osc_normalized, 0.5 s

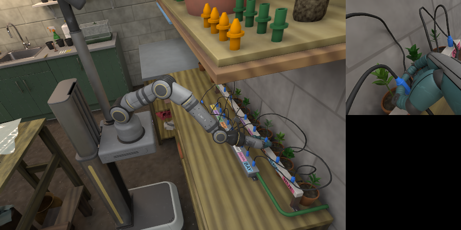R 669 -263 120, 86 32 -39, 36 -93 4, 1, tips 14 29 90, 16 48 92, 6 37 53. Base. Camera 238 -866 814, 5 80 -60, 98 -16 -13

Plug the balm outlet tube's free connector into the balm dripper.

[0.000, 0.002, 0.004, -0.050, -0.001, 0.017, 1.00, 0.000, 0.000, 0.000, 0.000, 0.000, 0.000, 0.000, 0.000, 0.000, 0.000, 0.000, 0.000]
